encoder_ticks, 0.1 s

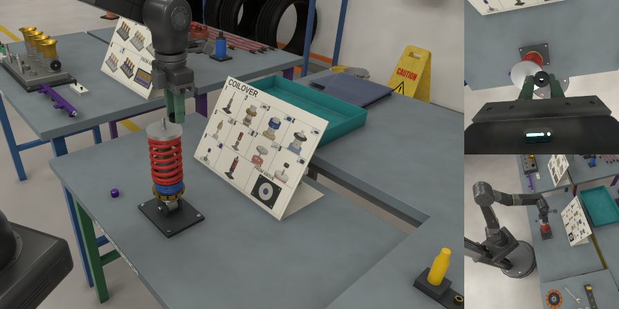R joints 21 27 89 0 64 -167, 463 -225 322, 1 -1 -100, -55 -83 0, 30. Torso joints 482. Base. Camera -267 -629 724, 80 29 -52, 35 -94 2
2286,2358,3057,2046,2772,143,30,482,0,0,2048

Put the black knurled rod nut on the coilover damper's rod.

2250,2323,3087,2051,2781,137,0,482,0,0,2048
